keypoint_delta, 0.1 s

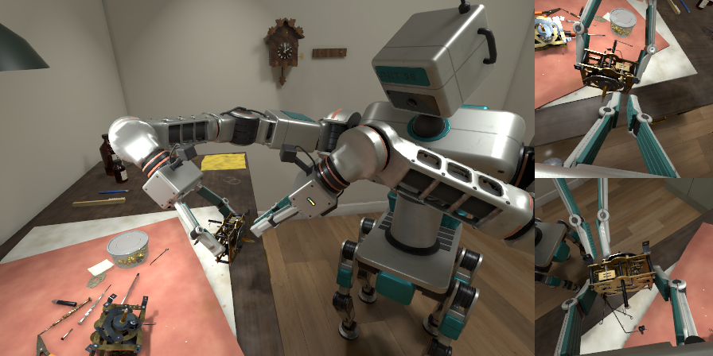R -93 339 478, 66 72 -20, -28 -1 -96, 87. L -20 331 491, -68 69 23, 27 -5 96, 12. Camera 468, -1 41 91, 100 2 0

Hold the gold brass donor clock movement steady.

R500500501497499491503499509 L500501500
